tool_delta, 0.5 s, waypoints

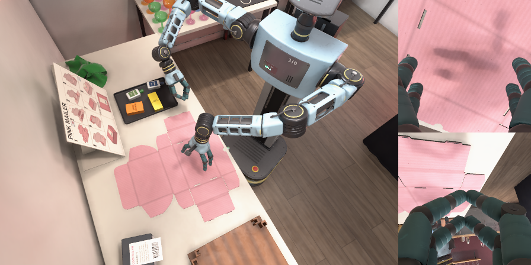R -56 942 726, 43 75 -50, 82 -10 57, 0, tips 19 -5 130, 19 8 131, -19 7 130, -19 -6 130. L 9 997 440, -13 98 -16, -76 0 65, 111, tips 19 64 131, 19 -63 131, -19 -63 131, -19 64 131. Base. Camera 1886, 2 87 49, 100 -2 0

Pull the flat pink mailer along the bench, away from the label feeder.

R505471521495474456500t500501499i500497499m500497499r500503499 L485501555500501499501t500500500i500500500m500500500r500500500 B500500500
